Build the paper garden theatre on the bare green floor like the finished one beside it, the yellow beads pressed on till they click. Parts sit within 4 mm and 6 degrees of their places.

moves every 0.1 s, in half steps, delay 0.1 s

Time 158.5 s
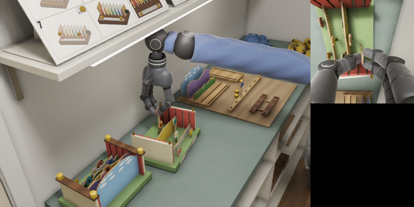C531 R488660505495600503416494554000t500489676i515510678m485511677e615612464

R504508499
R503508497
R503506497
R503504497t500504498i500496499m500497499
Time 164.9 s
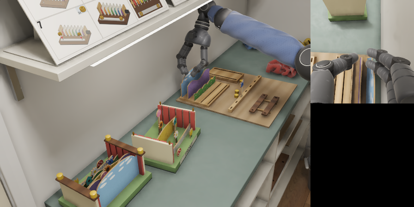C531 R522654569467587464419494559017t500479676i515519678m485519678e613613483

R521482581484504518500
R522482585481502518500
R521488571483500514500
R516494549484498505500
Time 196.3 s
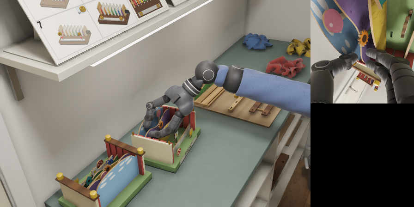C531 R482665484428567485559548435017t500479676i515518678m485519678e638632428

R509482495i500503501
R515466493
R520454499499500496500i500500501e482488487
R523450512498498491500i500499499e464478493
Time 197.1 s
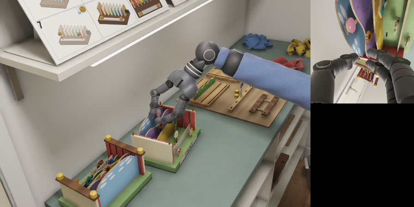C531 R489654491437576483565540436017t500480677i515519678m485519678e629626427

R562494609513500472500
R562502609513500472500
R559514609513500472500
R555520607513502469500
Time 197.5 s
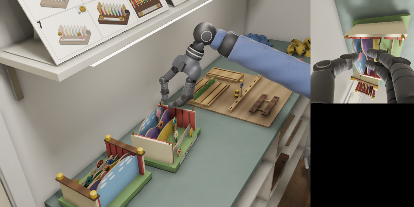C531 R501654513453588489572531438017t500480677i515519678m485519678e626624442

R554526605515502467500
R555526607514500466500
R557522606515500465500
R557518606516500462500
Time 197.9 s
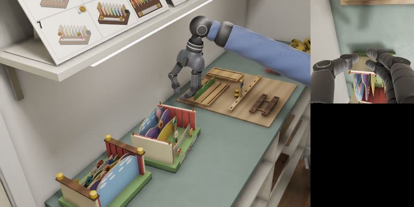C531 R513660536475597499578519440017t500480677i515519678m485519678e628622464

R557518606516500462500
R554518603514502463500
R548520592513502469500
R541522577512500473500e506454587
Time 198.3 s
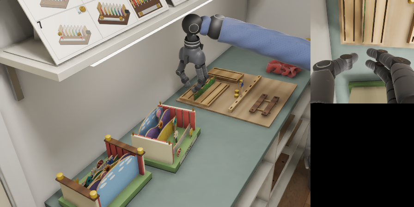C531 R524665559502600509581504441017t500480677i515519678m485519678e630614487

R528526547507500484500e505466560
R516526520504500492500
R507516502
hold
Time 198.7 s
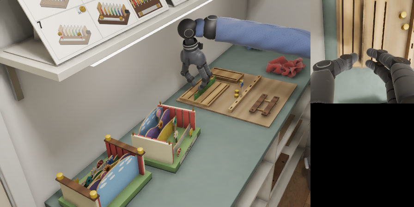C531 R531671570516598514580495441017t500480677i515519678m485519678e632608499

R502496496501500502500
hold
R502498499500500500500
R502502499496498495500
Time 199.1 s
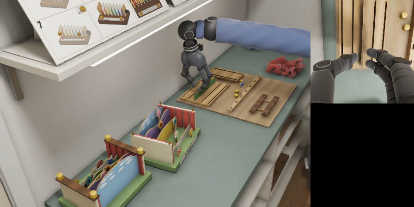C531 R531672570516598515580496441017t500480677i515519678m485519678e632608500

R503510497494498492500
R502518496495498494500
R503524497
R504522499
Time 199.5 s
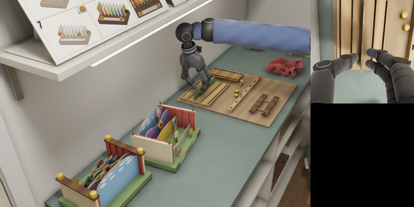C531 R531675570520597512581491442017t500480677i515519678m485519678e629605501

R504518499
R503510497
hold
R502496496
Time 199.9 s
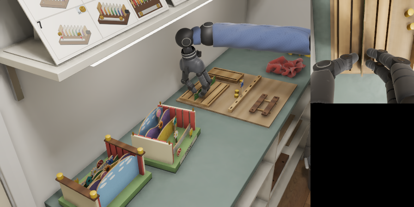C531 R531680571520597512581490442017t500480677i515519678m485519678e630604502

Rt500504500i500496500m500495499
Rt500505500m500494499
Rt500505500i500496500m500494500
Rt500505500i500496500m500495500
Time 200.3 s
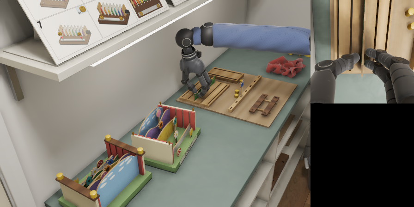C531 R531680570520597512581490442010t500483677i515516678m485515678e630605502

Rt500505500i500496500m500496500
Rt500505500i500496500m500495500
Rt500505500i500495500m500499500
Rt500500499i500495500
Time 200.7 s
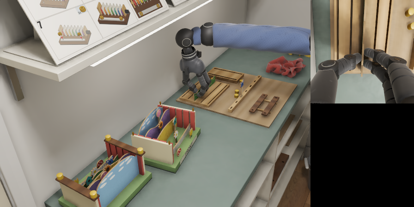C531 R531680570520597512581490442002t500488677i515512678m485512679e630605502

Rt500502499i500499500m500497499
Rt500507497i500496498m500493497
Rt500512495i500494496m500490496
Rt500513495i500492496m500489496
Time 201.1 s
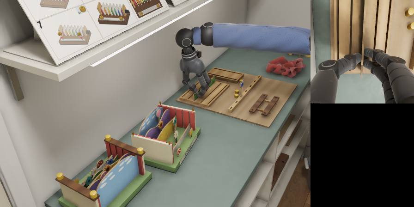C531 R531680570520597512581490442000t500489676i515511678m485511678e630605502

hold
Rt500511495
hold
hold
hold
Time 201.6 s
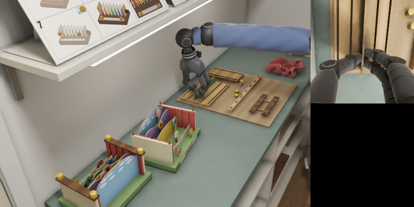C531 R531680570520597512581490442000t500490676i515511678m485511678e630605502

hold
R502496496
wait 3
R502486496
R502476496
R503470497
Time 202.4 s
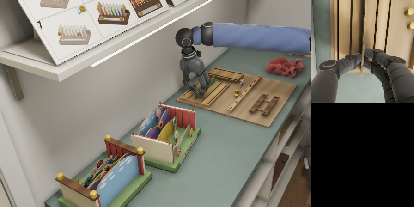C531 R531679570520597512581491442000t500490676i515511678m485511679e630605502

R503468497
R503470497
R502476496
hold
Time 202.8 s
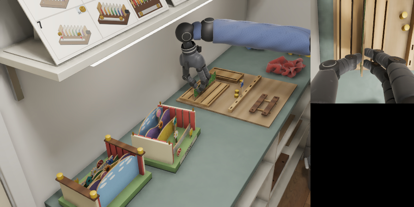C531 R531674570520597512581491442000t500490676i515511678m485511679e629605501

hold
hold
R499488483504500502500
R496478463507498505500
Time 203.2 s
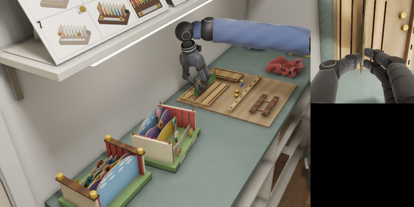C531 R531673570520597512581491442000t500490676i515511678m485511679e629605500

R490470436509496508500
R486462419512496511500
R480454398516494513500
R479450388517494515500
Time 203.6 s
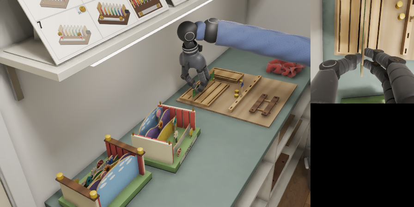C531 R528667557513597520583501444000t500490676i515511678m485511679e633614492

R477450385517494515500
R475450386518494513500e529530472
R473452386517494512500
R470456386513494510500
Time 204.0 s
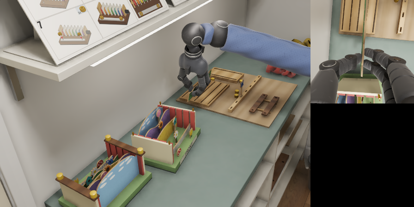C531 R522657533501594533584517449000t500490676i515511678m485511679e640624481

R464464385508496507500
R456474384505496503500
R449492385502496496500
R444506389498496491500
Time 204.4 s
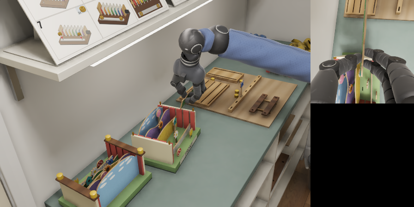C531 R514651510496592539585524453000t500490676i515511678m485511679e639625475

R440508394493496488500
R437506396489496486500
R439502405485496484500
R448500419481498482500
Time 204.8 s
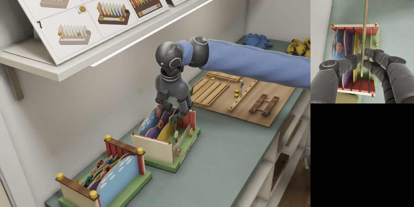C531 R500654488505594534588512454000t500490676i515511678m485511679e624618465

R462498440481500482500
R475496459484500487500
R488496479
R499494493497500500500
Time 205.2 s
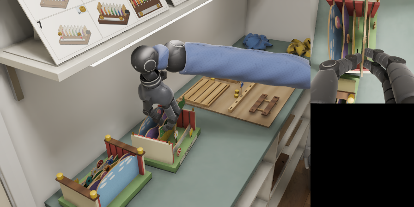C531 R492655476516596522589496454000t500490676i515511678m485511679e609607453

hold
hold
R503496497500498500500
R500496500499496498500
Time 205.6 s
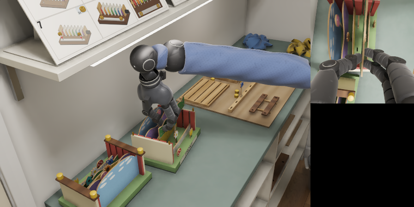C531 R493654476516596522589496454000t500490676i515511678m485511679e609607453

R500496500497496497500
R501496502
R503500500
R504504499
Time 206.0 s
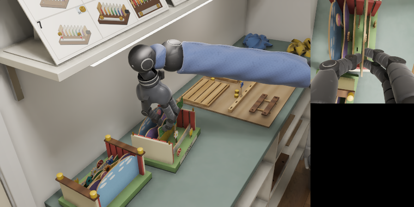C531 R492655477517596521589494456000t500490676i515511678m485511679e608606453

R503506497
R502506496
R501504494
R499502493
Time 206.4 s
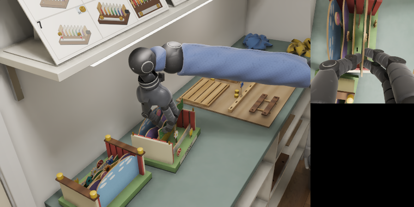C531 R492657477517596521589494456000t500490676i515511678m485511679e608606453

R499502493
R501504494
R503506497
R506506501498498501500
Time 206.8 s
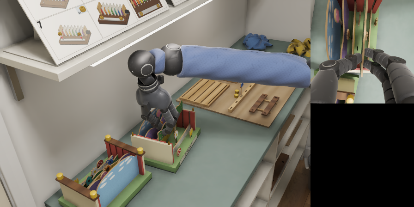C531 R492659476517596521589494456000t500490676i515511678m485511679e608606454

R505504503495498504500
R505504503493500503500
R505504503493500503500
R503502500
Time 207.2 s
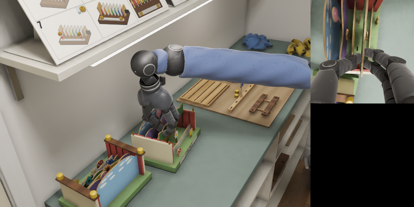C531 R492660477515597518590494456000t500490676i515511678m485511678e609607453

hold
R503496497
hold
hold
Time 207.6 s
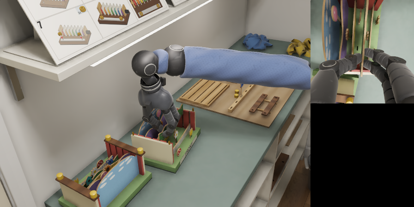C531 R492661477514598517590494457000t500490676i515512678m485511678e609608453

hold
R502502499500502500500t500509496
R502508499501502502500t500507497i500493497m500491496
R504512499505500509500t500506498i500494498m500492497
R506514498508496517500t500506498i500495498m500493497
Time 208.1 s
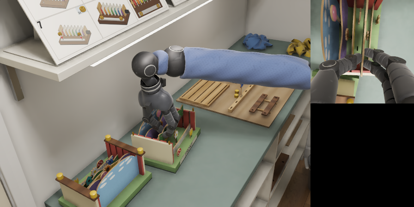C531 R492662477514598517590495456000t500489676i515511678m485511678e609608454

R507514497510494522500t500505498
R506512498513494526500m500494497
R507514499511494527500t500505498
R506516498510494525500i500496499
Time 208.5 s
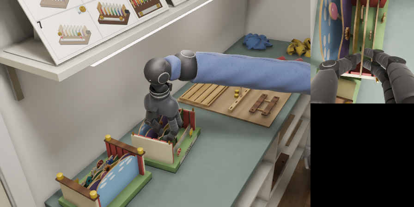C531 R493665477500597524591511459000t500489677i515511678m485510678e619616458

R506516498510494525500m500495498
R506514498512494524500t500505498
R504516499513494526500
R504514499510494525500
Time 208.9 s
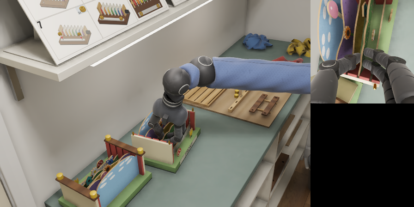C531 R493669476482593532589529465001t500488677i515512678m485511678e631622470

R504512499505496516500
R503506500i500496498
R500504500
R500504500
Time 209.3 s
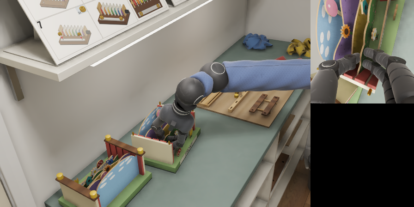C531 R493672476470589536586541469002t500487678i515512678m485511678e637622481

R500504500
R501502502t500505498i500497499m500497499
Rt500502500i500499500m500499500
Rt500499500i500501500m500501500
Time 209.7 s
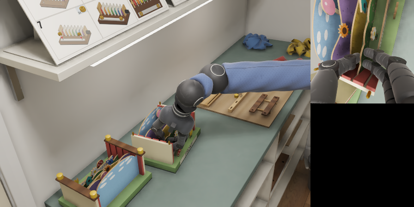C531 R494674476470589536586541469002t500487678i515512677m485511678e637622482

Rt500498500i500502500m500502500
Rt500497499i500503500m500504500
Rt500496500i500504500m500504500
Rt500495499i500505500m500506500
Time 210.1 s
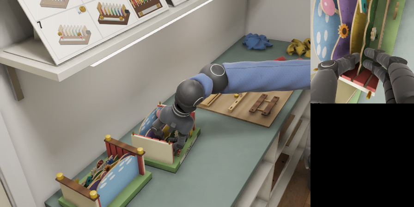C531 R493674476470589535586541469006t500485678i515514678m485513678e637622482

R502496499t500495499i500503500m500503500
Rt500495499i500501500
Rt500495500
hold
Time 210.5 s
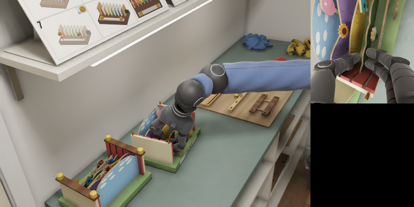C531 R493674476470589536586541469012t500483676i515518678m485518678e637621482

R502496499
Rt500496502
Rt500496502
R503496497t500495502
Rt500495502
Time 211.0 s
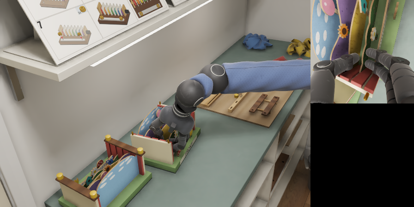C531 R493674476470589536586541469013t500482676i515518678m485518678e637621482

hold
Rt500496502
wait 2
R506482498
R513468497
R524460501t500497501
